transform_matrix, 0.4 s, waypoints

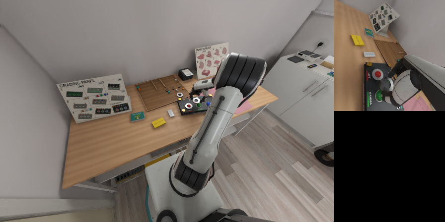R 489 -338 103, 1 2 -100, 77 64 2, 32, tips 21 30 176, 21 103 178, 9 63 94, -14 59 84, -31 58 76. Base. Camera 11 124 732, 58 -25 -78, -40 -92 0
matrix: -0.635 0.772 0.010 0.489 0.772 0.635 0.015 -0.338 0.005 0.018 -1.000 0.103; gripper: 0.032; thumb: 0.021 0.030 0.176; index: 0.021 0.103 0.178; middle: 0.009 0.063 0.094; ring: -0.014 0.059 0.084; little: -0.031 0.058 0.076
base: 0.000 0.000 0.000

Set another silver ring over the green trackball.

matrix: -0.633 0.774 0.001 0.473 0.774 0.633 0.010 -0.362 0.007 0.007 -1.000 0.087; gripper: 0.017; thumb: 0.021 0.035 0.176; index: 0.022 0.098 0.177; ring: -0.014 0.060 0.083; little: -0.030 0.058 0.076
